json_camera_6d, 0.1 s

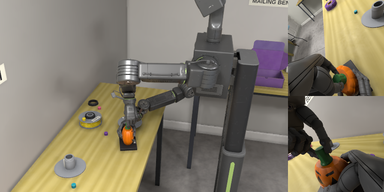R -85 203 1659, 9 83 -56, -99 4 -11, 52, tips 13 6 105, 18 71 105, 4 70 105, -10 69 102, -23 66 92. L -83 144 1627, -8 70 71, -19 -71 68, 9, tips 12 -24 104, 14 -54 105, 5 -38 53, -9 -36 47, -19 -35 43. Base. Camera 1000, 2 -89 -46
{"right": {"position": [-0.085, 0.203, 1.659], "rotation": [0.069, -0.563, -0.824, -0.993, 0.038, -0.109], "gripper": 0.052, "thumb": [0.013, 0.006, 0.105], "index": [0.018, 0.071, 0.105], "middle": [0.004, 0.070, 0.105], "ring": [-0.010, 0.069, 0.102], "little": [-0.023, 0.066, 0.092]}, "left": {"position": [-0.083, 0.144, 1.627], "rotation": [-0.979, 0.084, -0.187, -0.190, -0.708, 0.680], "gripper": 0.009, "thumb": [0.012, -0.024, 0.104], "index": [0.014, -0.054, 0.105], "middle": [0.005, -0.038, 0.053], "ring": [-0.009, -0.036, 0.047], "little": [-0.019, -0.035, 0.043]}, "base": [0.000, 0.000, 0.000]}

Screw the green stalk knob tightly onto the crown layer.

{"right": {"position": [-0.085, 0.203, 1.659], "rotation": [0.070, -0.563, -0.823, -0.993, 0.037, -0.109], "gripper": 0.037, "thumb": [0.012, 0.039, 0.098], "index": [0.017, 0.051, 0.102], "middle": [0.003, 0.060, 0.103], "ring": [-0.010, 0.064, 0.101], "little": [-0.023, 0.066, 0.092]}, "left": {"position": [-0.083, 0.144, 1.627], "rotation": [-0.979, 0.083, -0.185, -0.188, -0.708, 0.680], "gripper": 0.008, "thumb": [0.013, -0.023, 0.103], "index": [0.014, -0.054, 0.105], "middle": [0.005, -0.038, 0.053], "ring": [-0.009, -0.036, 0.047], "little": [-0.019, -0.035, 0.043]}, "base": [0.000, 0.000, 0.000]}
